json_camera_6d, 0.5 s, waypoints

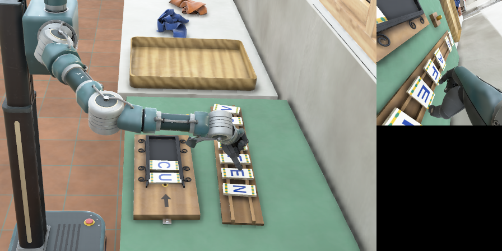R 156 107 1719, 42 79 45, -2 -49 87, 39, tips 15 10 124, 15 83 125, 6 44 75, -10 40 66, -21 39 59. Base. Camera 1029, 6 -86 -51
{"arm": {"position": [0.156, 0.107, 1.719], "rotation": [-0.907, 0.375, 0.193, -0.017, -0.491, 0.871], "gripper": 0.039, "thumb": [0.015, 0.010, 0.124], "index": [0.015, 0.083, 0.125], "middle": [0.006, 0.044, 0.075], "ring": [-0.010, 0.040, 0.066], "little": [-0.021, 0.039, 0.059]}, "base": [0.000, 0.000, 0.000]}

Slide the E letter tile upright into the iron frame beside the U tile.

{"arm": {"position": [0.152, 0.149, 1.740], "rotation": [-0.906, 0.379, 0.188, -0.026, -0.492, 0.870], "gripper": 0.038, "thumb": [0.015, 0.010, 0.124], "index": [0.015, 0.084, 0.125], "middle": [0.006, 0.044, 0.075], "ring": [-0.010, 0.040, 0.066], "little": [-0.021, 0.039, 0.059]}, "base": [0.000, 0.000, 0.000]}
